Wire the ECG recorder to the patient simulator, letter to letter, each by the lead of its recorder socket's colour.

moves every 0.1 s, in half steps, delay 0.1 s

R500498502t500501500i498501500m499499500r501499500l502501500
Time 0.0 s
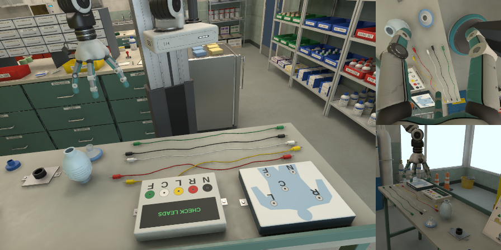C533 R418561427500600500592500538158t500410647i585472647m553573647r447573647l415472647e455429492

Rt500505500i494502501m496495501r504495501l506502501
Rt500527507i480506506m488483506r512483506l520506506
Rt500533507i480506505m488483505r512483505l520506505
Rt500533505i480507504m488483504r512483504l520507504
Rt500537498i480507502m488483502r512483502l520507502
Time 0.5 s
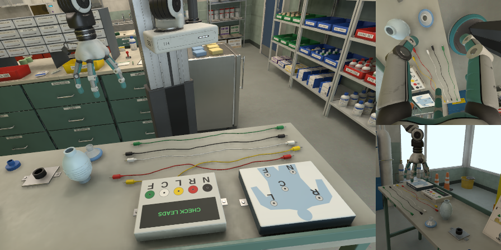C533 R418560427500600500592500538121t500438653i567478652m542558652r458558652l433478652e455429492

Rt500539491i480507501m488483501r512483501l520507501
Rt500538485i480506499m488483499r512483499l520506499
Rt500535479i480506498m488483498r512483498l520506498
Rt500529479i481506496m490486497r512484496l519506496
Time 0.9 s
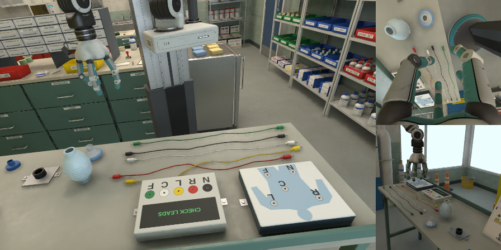C533 R418560427500600500592500538057t500484643i544486652m528538652r472538652l456486652e455429492

Rt500522483i482506496m492489496r512484495l518506496
Rt500518486i484505496m494493496r512484494l516505496
Rt500516486i489504497m496495497r511485493l511504497
Rt500515480r511485491
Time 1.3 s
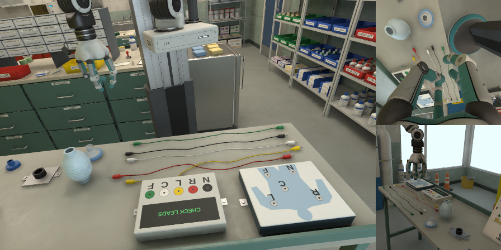C533 R418560427500600500592500538031t500512623i526491649m519526648r484521648l474491649e455429492

Rt500511481r510486490
Rr510487489
R502498502r509488488
Rt500501498r509488488
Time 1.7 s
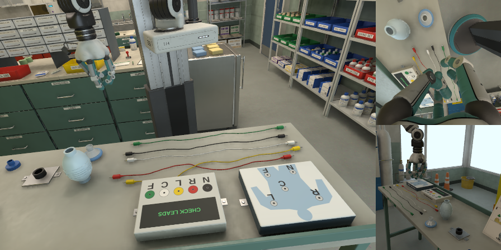C533 R418560427500600500592500538025t500527602i520494647m517523647r497504637l480494647e455429492

Rr508489486
Rr507490486
Rr506491485
R502492502500500502500r506492485
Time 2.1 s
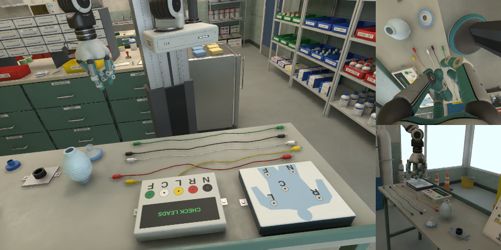C533 R418560428500600500592500538029t500528599i520494647m517523647r506491621l480494647e455429493

R508472499497502508500t500500501r506492485
R517448495494506513500r506492485
R532430489493508519500r506493485
R545434483492508523500r506493485
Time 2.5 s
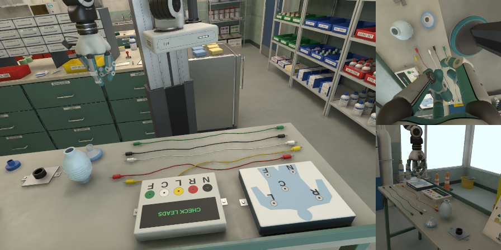C533 R420553426493600497593507535030t500528599i520494647m517523647r507489617l480494647e461425500

R559476473492508523500r506493485
R564530470492510523500r505493484
R549576476492510523500r506493484
R531600487492510523500
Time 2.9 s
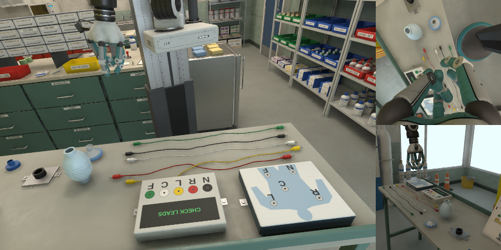C533 R432552421475596493592526528030t500528598i520494647m517523647r507490616l480494647e467425497

R519606493492508521500r505493485
R515602496492508521500r505493485
R511600498494508521500r505493485
R508600499494510521500r505493484
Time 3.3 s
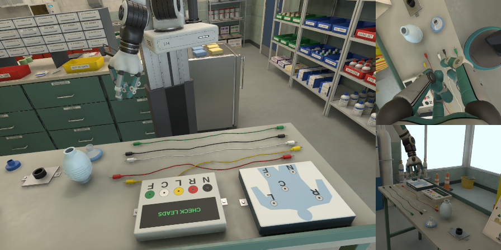C533 R436574419459591491588542521030t500529598i520494647m517523647r507490615l480494647e468434478

R506604499494510521500
R506608499494508523500
R504610499494508525500
R502610498494510525500
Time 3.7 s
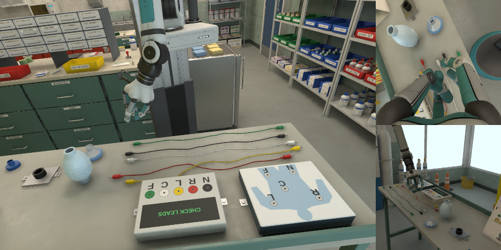C533 R437598418443582491581557514030t500529596i520494647m517523647r507490614l480494647e473453456

R500602498494510523500
R496590499496508524500
R494572499496508522500
R492554501497506520500
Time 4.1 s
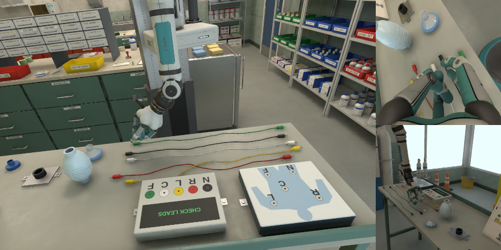C533 R436619417429570493570572507031t500529597i520494647m517523647r507490614l480494647e480478442

R494530501498504514500
R496510501r505493485
Rr505493485
hold
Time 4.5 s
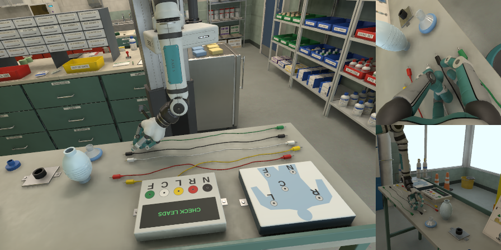C533 R435624417423564495564577505031t500529597i520494647m517523647r507490613l480494647e481484440

Rm498497500
Rm495493501
Rm490485492
Rm490485492
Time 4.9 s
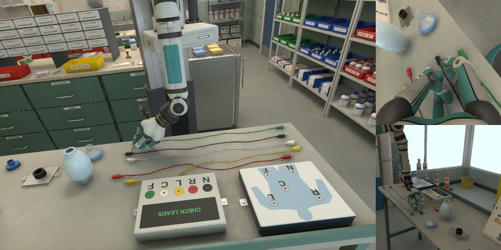C533 R435624417423564494564577505025t500529597i520494647m512517647r507490613l480494647e481484440

Rm490486491
Rm490487489
Rm491488488
Rm491488488r505494485
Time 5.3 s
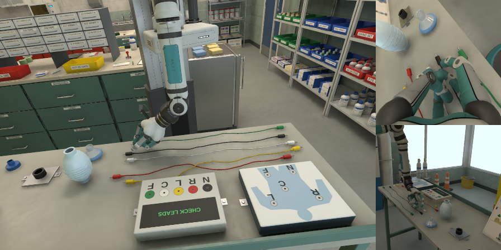C533 R435624417423564494564577505012t500529597i520494647m500500633r507490613l480494647e481484440

Rm492489486
Rm492490486
Rm492490486r505494485
Rm492490486r505494485
Rm492491486r505494485
Rm492491486r505494492
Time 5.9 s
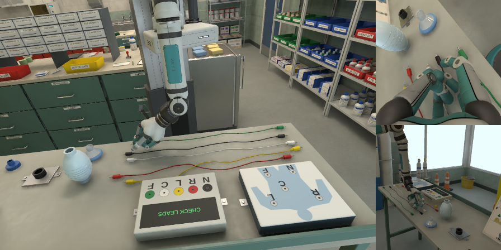C533 R435624417423564494564577505016t500529595i520494647m498494629r507490611l480494647e481484440

Rr505494485
hold
hold
Rr505494484
hold
Rr505494485
hold
hold
hold
hold
Rr505495485
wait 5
Rr505494485
hold
hold
R486510502
R474520500m492493487r505495485
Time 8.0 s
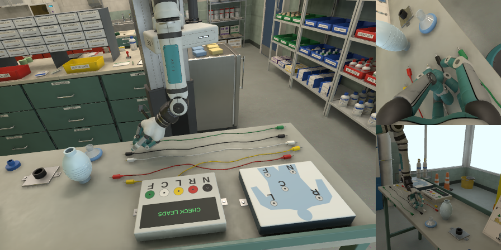C533 R435624417423564494564577505017t500530595i520494647m498493628r507489610l480494647e481484440

R470528499
R472528499
R480526501500502500500
R490520500
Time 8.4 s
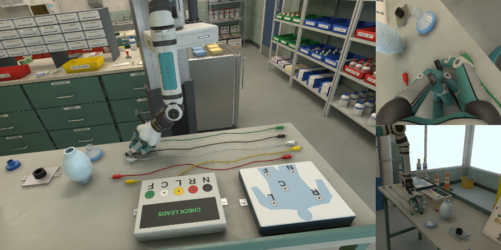C533 R429630417423564495564577505017t500530594i520494647m498493628r507489610l480494647e476491438

R496510501
hold
hold
Ri492503500m492493487l508503500
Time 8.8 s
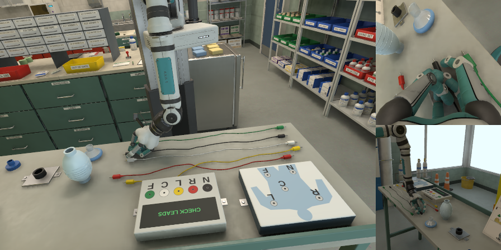C533 R428633417423564495564577504018t500530595i520494647m498493627r507489610l480494647e476492438

Ri484505491l516505491
Ri483505490l517505490
Ri484505489l516505489
Ri484503489l516503489
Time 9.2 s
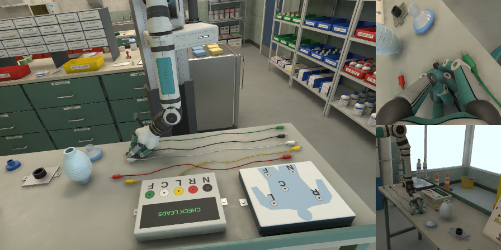C533 R428633417423564495564577504017t500530593i512498643m498493627r507489610l488498643e476492438

Ri483501489l517501489
hold
hold
hold
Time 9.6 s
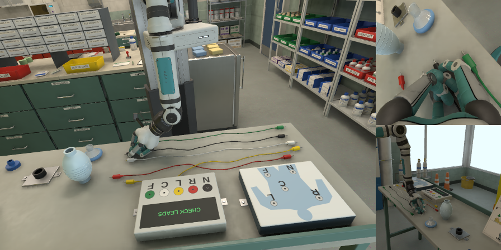C533 R428633417423564495564577504018t500530594i511498643m498493627r507489610l488498643e476492438

R508478499500502488500
R519458495500504478500
R533446485501506470500
R547448475502508466500
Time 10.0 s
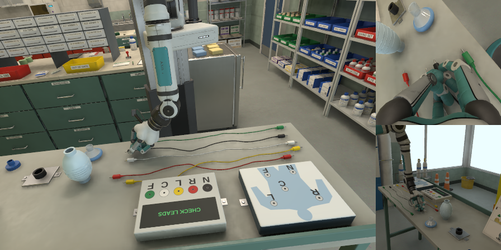C533 R432626415433574497574567503018t500530593i511498643m498493627r507489610l488498643e474480441

R557450461500508464500
R563456454500508462500
R566464448500508462500
R566468446498508461500
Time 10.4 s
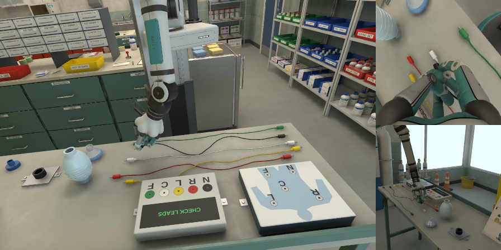C533 R446617406455589501589545498018t500530594i511498643m498493627r507489610l488498643e474468446

R566472446498510461500
R564474444498510463500
R564478444496508463500
R564480444496508461500
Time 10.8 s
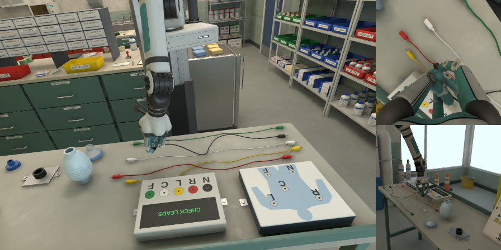C533 R459613396477597502597523491018t500530594i511498643m498493627r507489610l488498643e473465448

R564482444494508461500
R564482444494508461500
R564484444494508463500
R564486444494508463500
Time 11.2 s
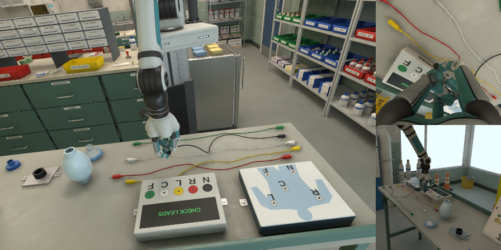C533 R474609383504600499599495485018t500530594i511498643m498493627r507489610l488498643e472466448

R566490446494508463500
R566492444493508460500
R566498444491508460500
R564502446490508462500
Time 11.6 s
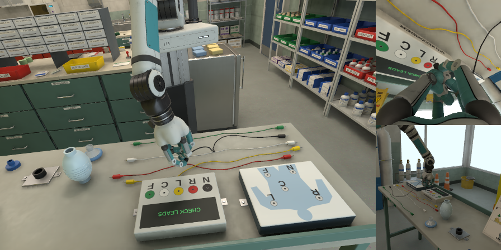C533 R488607371531595493593468480018t500530594i511498643m498492627r507489609l488498643e471471445

R556512455490508462500
R545520463490508464500
R526528478491508468500
R512530492492506472500
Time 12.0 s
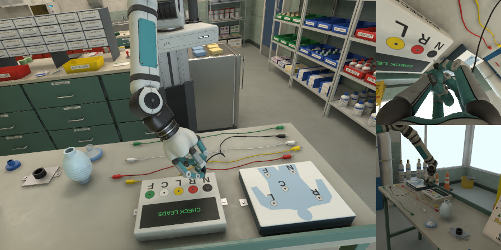C533 R500610361553583485580445478018t500530593i511498643m498493627r507489610l488498643e470482441

R502520500495504483500
hold
R502500502498500498500
R502500502
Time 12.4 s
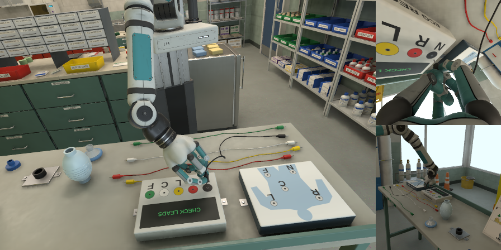C533 R501614360561577481574436478018t500530594i511498643m498492627r507489609l488498643e467488439

hold
hold
hold
R500504500502498500500
R498512498504496501500
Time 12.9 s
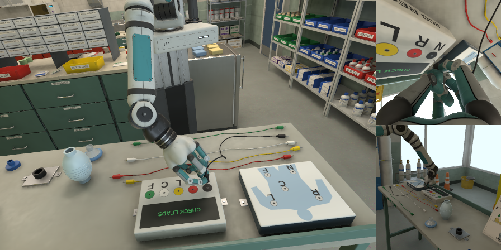C533 R501614360561577481574436478018t500530593i511498643m498492627r507489610l488498643e467488439

R500518500
R500518502
R500514502
R499514504
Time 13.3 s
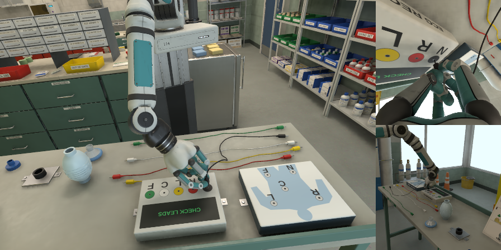C533 R501618360561577484574437478018t500530594i511498643m498492627r507489609l488499643e467493438

R499510504
hold
hold
hold
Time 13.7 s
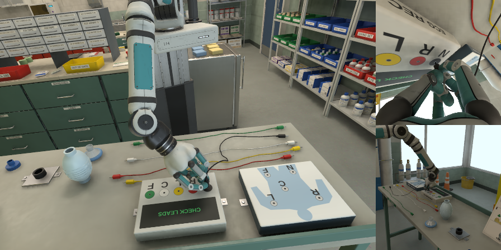C533 R501619360561577483574437478018t500530593i511500642m498492627r507489610l488500642e467494438

R500508502
R499514504
R499514504
R499514504
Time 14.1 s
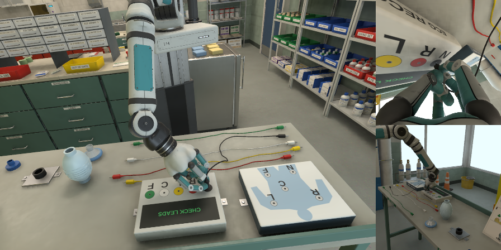C533 R501620360561577483574436478018t500530594i511501642m498492627r507489609l488501642e467495438

R501518506
R501518506
hold
hold
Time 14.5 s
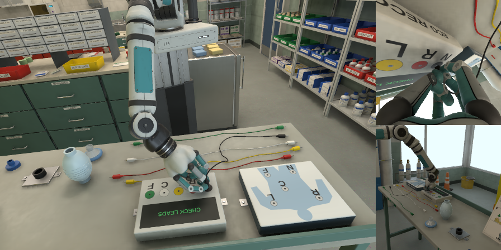C533 R500621360561577483574436478018t500530593i511504640m498492627r507489609l488504641e467496437

hold
R501516506
R501518506
R501520506
R503520507
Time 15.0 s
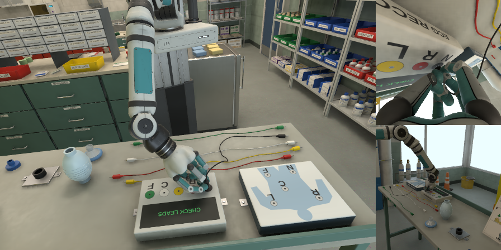C533 R500622360561577483574436478018t500530593i511505640m498492627r507489609l489505640e467497437

Rm492493487r505495485
hold
R501512506m491492485
Rm491493486
